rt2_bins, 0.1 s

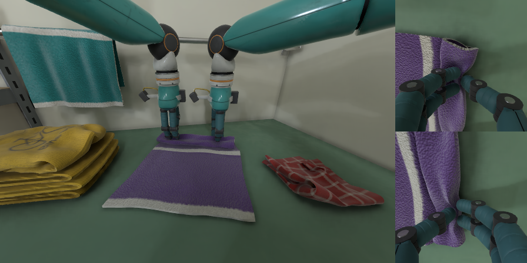R 578 -63 894, 11 -2 -99, 99 -9 11, 0, tips 0 -16 145, 12 2 146, -12 2 146. L 583 72 897, 10 -2 -99, 99 -12 10, 0, tips 0 8 146, 12 -9 147, -12 -9 147. Base. Head 0 24. Camera 201 0 1072, 91 0 -41, 0 -100 0

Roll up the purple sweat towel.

0 126 128 130 127 119 128 255 128 128 128 128 128 128 128 128 128 126 128 131 126 119 128 255 128 128 128 128 128 128 128 128 128 128 128 128 128 128
